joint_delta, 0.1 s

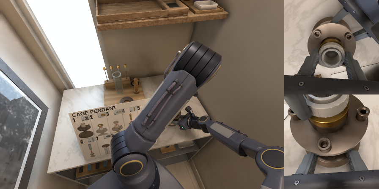R joints -18 90 24 65 4 21 -82, 451 286 767, -8 71 -70, 99 12 0, 50. L joints -19 46 -50 103 24 38 98, 447 323 861, 0 0 -100, -71 -70 0, 47. Torso joints 532. Base. Head 54 50. Camera 18 63 1541, 38 52 -77, 81 -59 0

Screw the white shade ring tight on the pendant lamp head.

R496507494493499500503501 L541467567500409485284497 B500500500 E499500
